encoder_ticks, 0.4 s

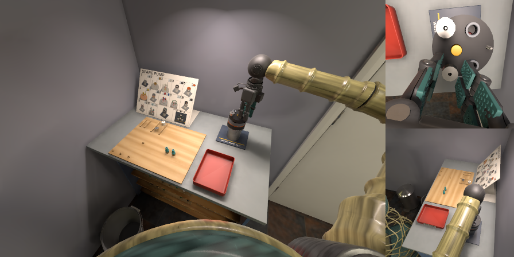R joints 107 71 81 114 -82 -95 11, 637 -404 1077, -1 0 -100, 53 -85 0, 32. Torso joints 667. Base. Head -13 43. Camera 131 -20 1521, 71 -16 -68, -23 -97 0
3267,2858,2968,3348,1118,970,2174,32,667,0,0,2048,1900,2536

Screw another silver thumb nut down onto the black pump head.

3255,2860,2981,3349,1112,969,1638,32,668,0,0,2048,1900,2536
